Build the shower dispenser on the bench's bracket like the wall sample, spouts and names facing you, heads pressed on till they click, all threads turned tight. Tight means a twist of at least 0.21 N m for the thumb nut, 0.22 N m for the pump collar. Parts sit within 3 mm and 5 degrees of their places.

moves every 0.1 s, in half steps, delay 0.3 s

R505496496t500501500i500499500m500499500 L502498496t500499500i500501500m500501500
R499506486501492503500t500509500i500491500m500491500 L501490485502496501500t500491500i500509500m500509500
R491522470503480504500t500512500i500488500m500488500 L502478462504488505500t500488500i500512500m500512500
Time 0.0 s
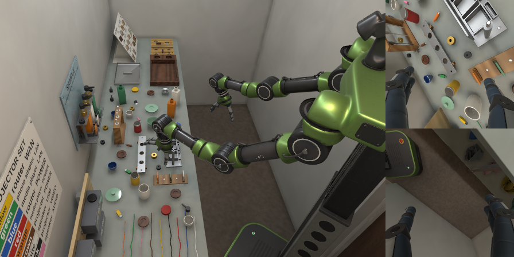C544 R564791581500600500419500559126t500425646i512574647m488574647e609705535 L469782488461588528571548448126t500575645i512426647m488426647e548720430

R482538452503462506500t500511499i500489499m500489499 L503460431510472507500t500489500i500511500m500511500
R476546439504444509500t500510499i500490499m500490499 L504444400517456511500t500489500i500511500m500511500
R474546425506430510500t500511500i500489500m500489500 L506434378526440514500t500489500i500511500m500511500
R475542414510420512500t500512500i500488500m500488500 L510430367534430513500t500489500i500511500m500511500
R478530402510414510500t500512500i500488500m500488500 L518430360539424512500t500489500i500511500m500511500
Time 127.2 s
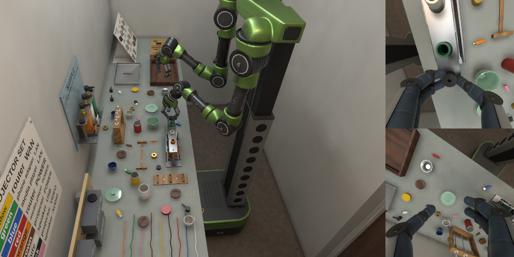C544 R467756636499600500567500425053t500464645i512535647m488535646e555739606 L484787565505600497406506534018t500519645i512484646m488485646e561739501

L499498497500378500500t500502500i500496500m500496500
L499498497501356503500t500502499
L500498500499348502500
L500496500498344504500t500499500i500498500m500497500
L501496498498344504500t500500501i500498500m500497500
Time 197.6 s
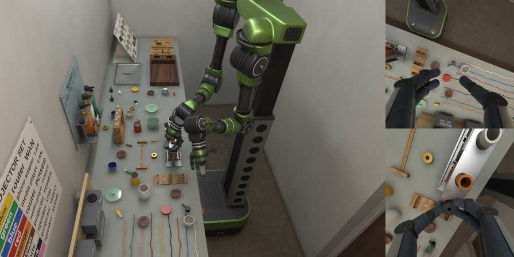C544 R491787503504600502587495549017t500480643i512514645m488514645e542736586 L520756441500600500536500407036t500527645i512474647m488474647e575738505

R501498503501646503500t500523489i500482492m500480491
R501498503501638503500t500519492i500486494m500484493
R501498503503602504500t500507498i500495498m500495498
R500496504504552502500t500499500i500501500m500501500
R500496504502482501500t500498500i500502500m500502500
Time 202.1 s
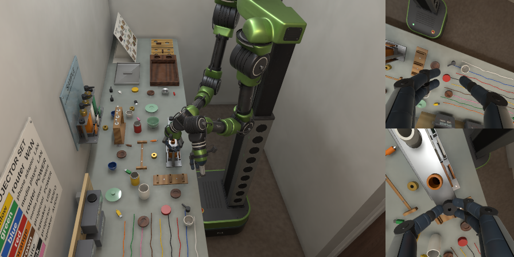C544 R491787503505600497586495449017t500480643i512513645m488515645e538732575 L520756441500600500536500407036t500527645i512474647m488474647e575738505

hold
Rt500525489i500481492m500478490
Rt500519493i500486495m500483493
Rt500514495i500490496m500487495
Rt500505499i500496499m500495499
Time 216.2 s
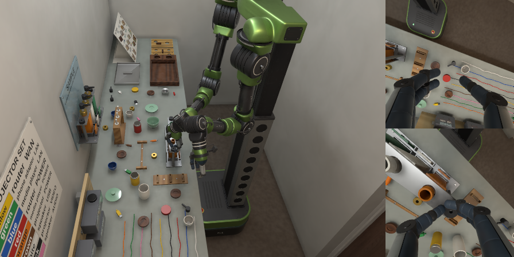C544 R491787504503600498578496438009t500483643i512499640m488520647e537731573 L520756441500600500536500407036t500527645i512474647m488474647e575738505

R496496491497460501500t500498500i500502500m500502500
R496496491498424499500t500497500i500504501m500503500
R494496490498394499500t500497500i500505501m500504500
R494496490499380502500t500497499i500505501
R497496489499374502500i500504501
R497496489498378504500t500500502i500513507m500493499
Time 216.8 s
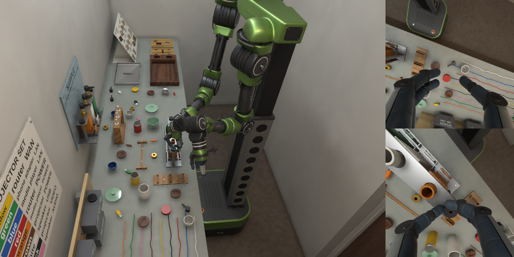C544 R491787504505600499590495458016t500479643i512501639m488523648e539733577 L520756441500600500536500407036t500527645i512474647m488474647e575738505

R498498490496410503500t500505503
R502500492m500493499
R504502493497478501500i500506503m500495499
R506504497497496501500t500508496i500496499m500490497
R506504497498518499500t500518491i500488496m500483494
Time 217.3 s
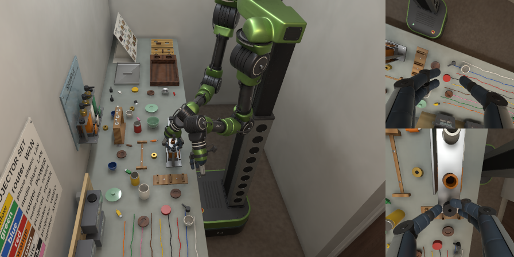C544 R490786503504600502595495530019t500479645i512511644m488520647e542736585 L520756441500600500536500407036t500527645i512474647m488474647e575738505

R506504497500536500500t500519490i500487495m500482493
R506502497500548500500t500518492i500488496m500484494
R506502494499552502500t500517493
R506502494497550501500m500483494
R506502494497550501500i500491497
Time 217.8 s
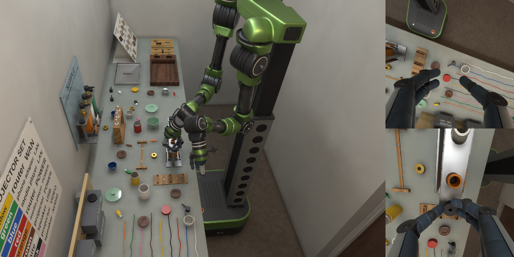C544 R490787504504600502597495525015t500482644i512510644m488519647e541735584 L520756441500600500536500407036t500527645i512474647m488474647e575738505

R505502491497570501500
R505502491499588502500i500495498
R503502490499576502500t500515494i500497499
R501500489499548502500t500514495i500500501
Rt500513495i500503502
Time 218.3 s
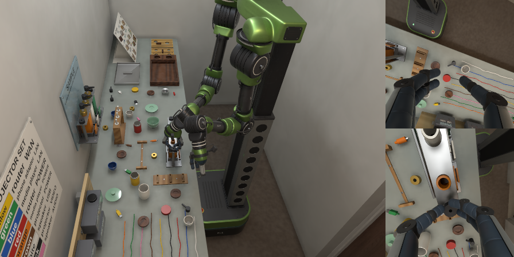C544 R491787504504600500599496487013t500482644i512505642m488519647e540734580 L520756441500600500536500407036t500527645i512474647m488474647e575738505

Rt500512496m500483494
Ri500505503
Rt500511496i500506503m500484494
Rt500508498i500505503m500487496
Rt500503499i500501501m500495499
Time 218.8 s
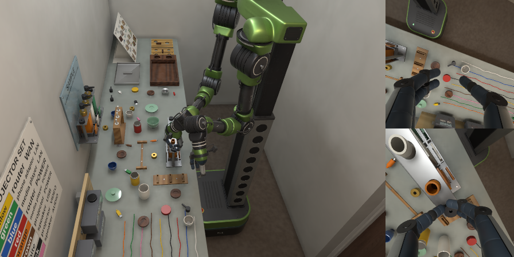C544 R491787504504600499592496461011t500483644i512502641m488520647e539733577 L520756441500600500536500407036t500527645i512474647m488474647e575738505

Rt500499500i500501500m500501500
Rt500498500i500503500m500502500
Rt500497500i500504501m500503500
Rt500496500i500506501m500504500
Rt500492501i500521505m500505500
Rt500495501i500528506m500503499
Ri500533507
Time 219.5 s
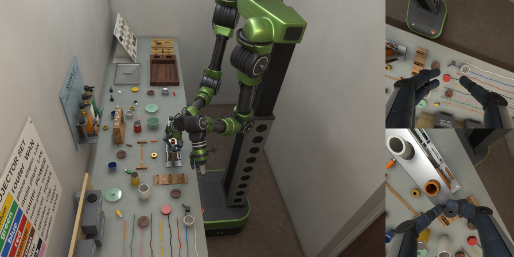C544 R491787504504600499592496461017t500479644i512502640m488523647e539733577 L520756441500600500536500407036t500527645i512474647m488474647e575738505

Ri500533506
R502502496500496500500t500499500i500514502
R502492501500476500500i500496500
R503486504500452500500i500490500
R503480506500434500500
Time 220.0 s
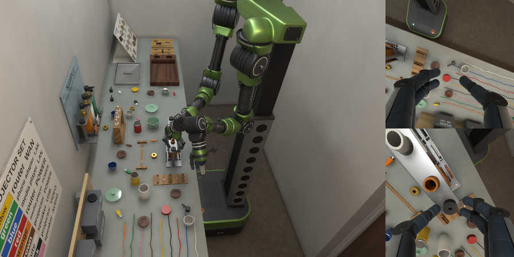C544 R490787502503600499592496461041t500474645i512536647m488526647e539733576 L520756440500600500536500407036t500527645i512474647m488474647e575738505

R502476505500430500500
R501462503500446500500i500498500
R495448504500470500500
R482440508500490500500
R465438520500504500500t500504500i500496500m500496500
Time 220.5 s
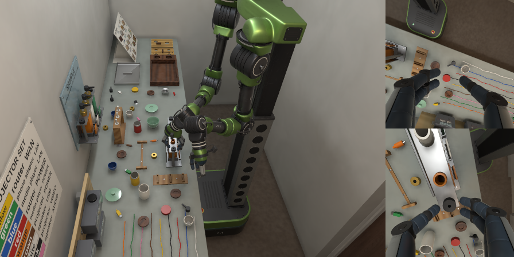C544 R491783503504600500600496497037t500473645i512527647m488526646e541734581 L520756441500600500536500407036t500527645i512474647m488474647e575738505

R436444536500510500500i500495500m500495500
R408448553500516500500t500504500
R383454567500518500500t500506499i500494499m500495499
R367458574500520500500t500501500i500499500m500499500
R357462578500520500500t500506499i500494499m500495499
